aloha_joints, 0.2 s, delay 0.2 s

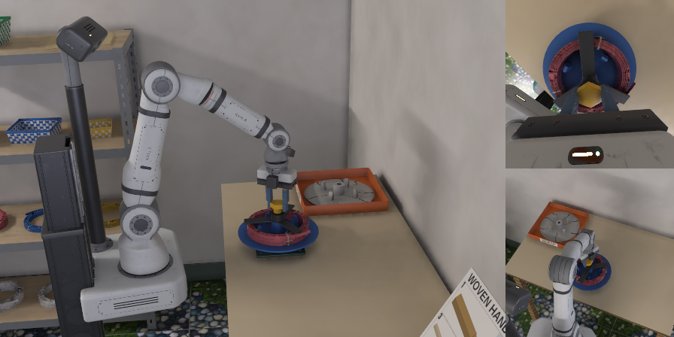R joints 0 9 119 0 52 128, 474 0 135, 0 0 -100, 79 -62 0, 38. Torso joints 395. Base. Camera 45 -1660 1002, 19 90 -40, 97 -23 -4
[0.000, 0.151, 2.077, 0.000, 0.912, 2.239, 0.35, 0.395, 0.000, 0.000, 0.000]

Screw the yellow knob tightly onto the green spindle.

[-0.001, 0.152, 2.078, -0.001, 0.912, 2.619, 0.47, 0.395, 0.000, 0.000, 0.000]
